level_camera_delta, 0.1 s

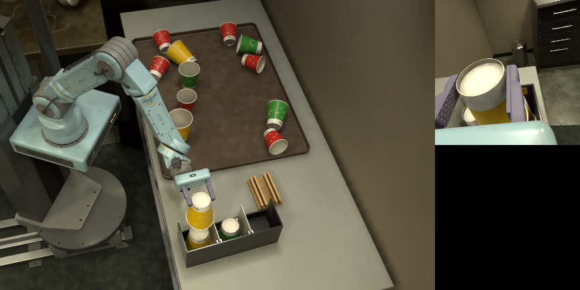R -9 1260 688, 31 1 -95, -95 0 -31, 58. Base. Camera 2335, 4 82 58, 100 -5 0

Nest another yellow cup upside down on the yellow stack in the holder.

R495511467500500500499 B500500500
